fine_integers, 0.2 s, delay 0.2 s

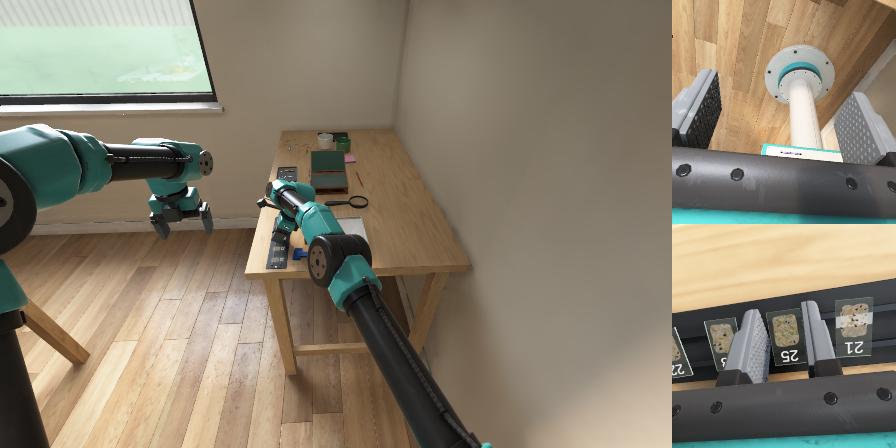R 852 46 24, 6 50 -87, 99 -13 0, 29. L 662 248 241, 0 0 -100, 0 -100 0, 94. Camera 54 -16 693, 77 -15 -62, -19 -98 0
85231,4647,2433,-20616,-18114,-5522,2871,66197,24776,24083,31412,-3,3,9400

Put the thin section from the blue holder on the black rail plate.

85233,4647,2729,-20612,-18107,-5508,3747,66201,24776,24081,31413,-3,2,9400
